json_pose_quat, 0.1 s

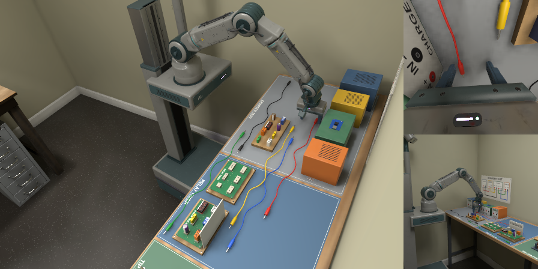R 646 123 19, -2 26 -97, -100 -8 0, 67. Camera 977 -909 948, -52 52 -68, 78 61 -13
{"arm": {"position": [0.646, 0.123, 0.019], "rotation": [0.088, -0.727, 0.674, 0.095], "gripper": 0.067}}

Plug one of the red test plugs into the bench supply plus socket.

{"arm": {"position": [0.647, 0.123, 0.013]}}
